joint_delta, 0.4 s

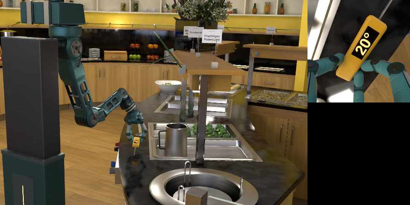R joints 1 15 95 -34 -87 -126, 497 -66 953, 0 0 -100, -50 86 0, 26, tips 0 -38 153, 12 7 146, -11 7 146. Torso joints 812. Camera -1107 -1103 1568, 85 49 -21, 50 -86 3

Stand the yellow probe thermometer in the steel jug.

R500503510500488491485t500542481i478487483m521488484
